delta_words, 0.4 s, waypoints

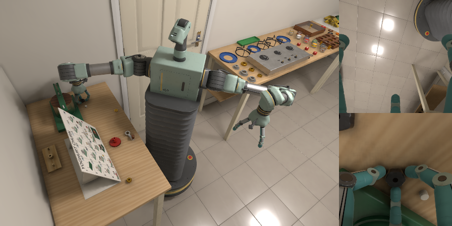R -543 1097 1098, 0 100 0, 67 0 -74, 35, tips 0 -26 146, 22 13 146, -22 13 146. L 476 827 660, 0 100 -1, -97 0 23, 142, tips 0 82 147, 71 -41 147, -71 -41 147. Base. Camera 1113, 5 73 68, 100 -7 0

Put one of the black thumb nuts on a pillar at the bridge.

R right 0 tipaway 0 close 21t500505500i495497500m504497500 L right 0 tipaway 0 B499500500
